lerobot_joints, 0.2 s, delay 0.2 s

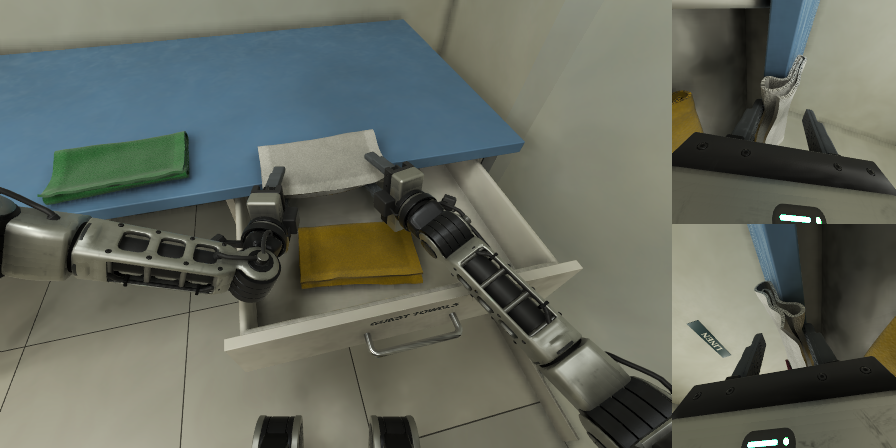R joints 15 21 -35 94 4 -16 -65, 565 -69 813, 87 46 -17, -18 -4 -98, 55. L joints 64 32 -113 104 -28 -79 28, 525 104 812, 98 -5 -17, 17 3 98, 55. Torso joints 356. Base. Head 0 52. Camera 115 0 1222, 62 0 -79, 0 -100 0
{"right_j1.pos": 15.2, "right_j2.pos": 21.0, "right_j3.pos": -34.5, "right_j4.pos": 94.4, "right_j5.pos": 4.5, "right_j6.pos": -16.1, "right_j7.pos": -65.5, "right_grip.pos": 50, "left_j1.pos": 64.2, "left_j2.pos": 31.8, "left_j3.pos": -112.7, "left_j4.pos": 104.3, "left_j5.pos": -28.3, "left_j6.pos": -79.0, "left_j7.pos": 28.0, "left_grip.pos": 50, "t1.pos": 355.8, "forward.pos": 0.0, "left.pos": 0.0, "turn_left.pos": 0.0, "pan.pos": 0.1, "tilt.pos": 51.9}

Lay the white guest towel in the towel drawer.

{"right_j1.pos": 14.0, "right_j2.pos": 21.9, "right_j3.pos": -34.0, "right_j4.pos": 97.2, "right_j5.pos": 4.3, "right_j6.pos": -17.6, "right_j7.pos": -65.2, "right_grip.pos": 42, "left_j1.pos": 65.1, "left_j2.pos": 31.9, "left_j3.pos": -113.7, "left_j4.pos": 106.4, "left_j5.pos": -27.7, "left_j6.pos": -80.8, "left_j7.pos": 27.8, "left_grip.pos": 43, "t1.pos": 355.9, "forward.pos": 0.0, "left.pos": 0.1, "turn_left.pos": 0.0, "pan.pos": 0.1, "tilt.pos": 51.9}
